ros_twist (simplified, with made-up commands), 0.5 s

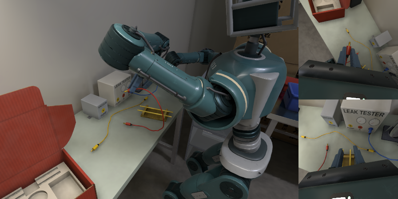R 488 -11 169, 53 35 -77, 56 -83 0, 31. L 378 223 290, 29 43 -86, 83 -56 0, 13. Base. Camera -79 718 671, 50 -67 -54, -79 -61 3

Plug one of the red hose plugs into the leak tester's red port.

right_twist: {linear: {x: -0.001, y: 0.001, z: -0.001}, angular: {x: 0.00, y: 0.00, z: 0.00}}
right_gripper: {position: 0.031}
left_twist: {linear: {x: -0.006, y: -0.002, z: -0.010}, angular: {x: -0.01, y: 0.01, z: 0.01}}
left_gripper: {position: 0.000}
cmd_vel: {linear: {x: 0.000, y: 0.000}, angular: {z: 0.000}}
